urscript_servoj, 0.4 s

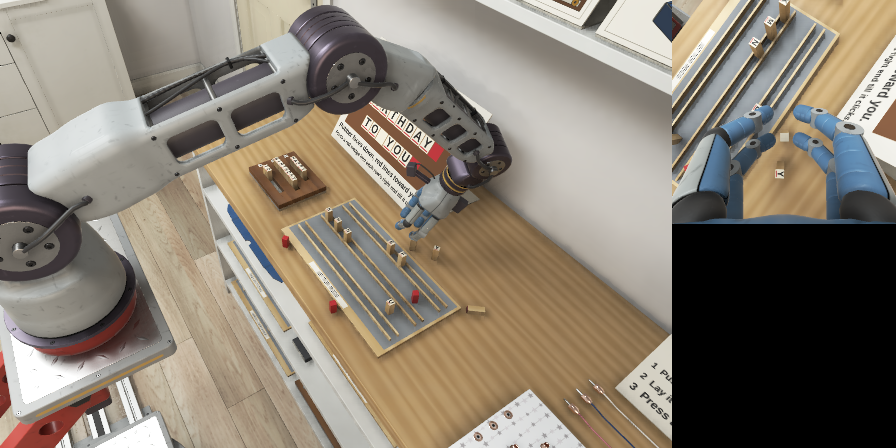R joints 8 69 65 19 67 -55, 835 -16 78, -27 35 -90, 81 59 -1, 21, tips 18 -19 146, 18 19 146, -18 18 147, -18 -18 146. Torso joints 540. Base. Camera 294 -554 834, 38 59 -72, 85 -53 1
servoj([0.1465, 1.2035, 1.1352, 0.3403, 1.1639, -0.9635])
rq_move(212)
set_thumb([0.018, -0.019, 0.146])
set_index([0.018, 0.019, 0.146])
set_middle([-0.018, 0.018, 0.147])
set_ring([-0.018, -0.018, 0.146])
set_torso([0.540])
set_base([0.000, 0.000, 0.0000])

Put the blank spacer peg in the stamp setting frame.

servoj([0.1494, 1.2146, 1.1317, 0.3431, 1.1507, -0.9589])
set_index([0.018, 0.018, 0.146])
set_middle([-0.018, 0.018, 0.146])
